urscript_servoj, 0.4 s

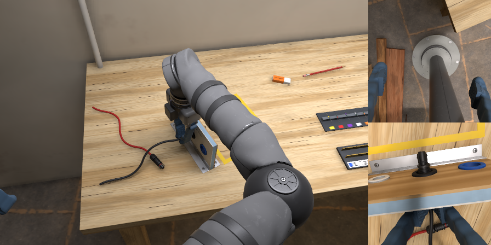R joints 90 56 -96 83 -120 101 -122, 580 -399 926, 0 0 -100, -88 -47 0, 5. L joints 116 15 -86 114 -98 109 -142, 339 -26 1138, 0 0 -100, -44 -90 0, 124. Camera 96 -380 1638, 60 -3 -80, -4 -100 0
servoj([1.5680, 0.9706, -1.6801, 1.4539, -2.0981, 1.7570, -2.1208]) # right
rq_move(245) # right
servoj([2.0171, 0.2661, -1.4977, 1.9820, -1.7132, 1.9056, -2.4837]) # left
rq_move(0) # left

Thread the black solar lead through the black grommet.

servoj([1.5696, 0.9669, -1.6829, 1.4230, -2.0942, 1.7558, -2.1479]) # right
rq_move(255) # right
